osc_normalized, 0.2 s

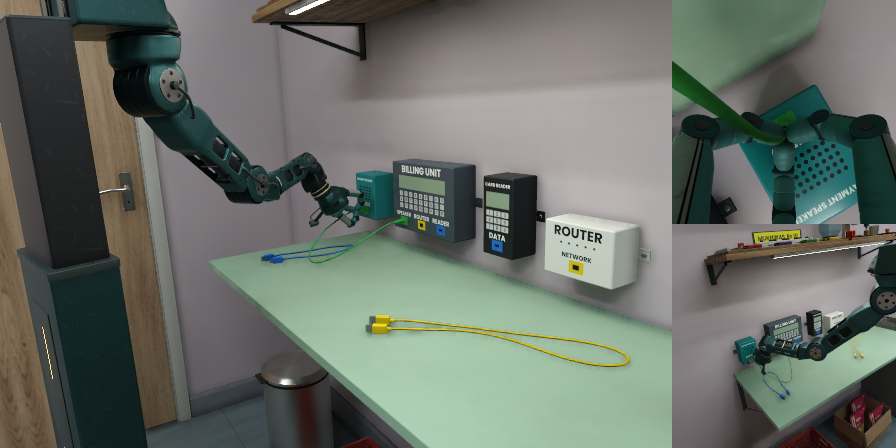R 745 167 97, 90 6 -44, 36 47 81, 3, tips 0 -9 136, 10 6 136, -8 4 135. Base. Camera -340 -998 420, 63 74 -22, 75 -66 -6

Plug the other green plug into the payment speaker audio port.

[0.027, -0.010, 0.001, 0.000, 0.000, 0.000, 1.00, 0.000, 0.000, 0.000, 0.000, 0.000, 0.000, 0.000, 0.000, 0.000, 0.000, 0.000, 0.000]
